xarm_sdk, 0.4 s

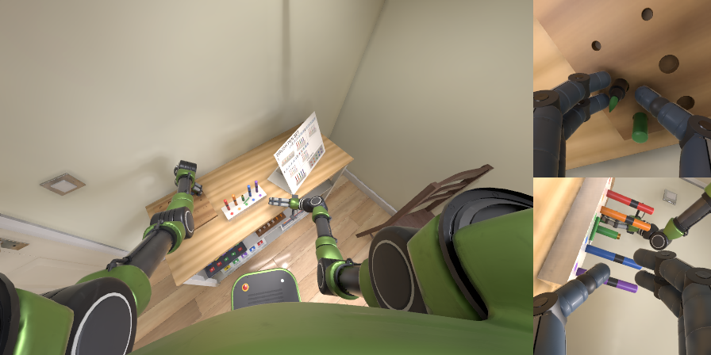R 493 -99 91, 27 96 0, -42 12 90, 22, tips 0 -20 145, 12 19 147, -12 19 147. L 637 319 33, -3 -15 -99, 13 98 -15, 22, tips 0 21 145, 12 -19 147, -12 -19 146. Base. Camera 103 -11 939, 53 -8 -84, -15 -99 0
right.set_servo_cartesian([492.7, -99.5, 90.5, 90.3, 25.6, 164.7])
right.set_gripper_position(148)
right.move_thumb(0.0, -20.0, 145.4)
right.move_index(11.5, 19.0, 146.9)
right.move_middle(-11.5, 19.1, 146.9)
left.set_servo_cartesian([636.6, 318.9, 33.1, -171.3, -0.5, 172.5])
left.set_gripper_position(151)
left.move_thumb(0.0, 20.6, 144.6)
left.move_index(11.5, -18.9, 147.0)
left.move_middle(-11.5, -18.8, 146.5)
base.move(0.0, 0.0, 0.0)

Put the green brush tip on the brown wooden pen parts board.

right.set_servo_cartesian([492.8, -99.3, 90.4, 90.3, 25.6, 164.7])
right.set_gripper_position(147)
right.move_thumb(0.0, -20.3, 145.5)
right.move_index(11.5, 19.1, 146.8)
right.move_middle(-11.5, 18.5, 146.9)
left.set_servo_cartesian([635.7, 319.4, 48.3, -171.2, -0.6, 172.5])
left.set_gripper_position(181)
left.move_thumb(0.0, 24.6, 145.4)
left.move_index(11.5, -18.6, 147.1)
left.move_middle(-11.5, -18.7, 146.8)
base.move(-0.1, -0.1, 0.0)
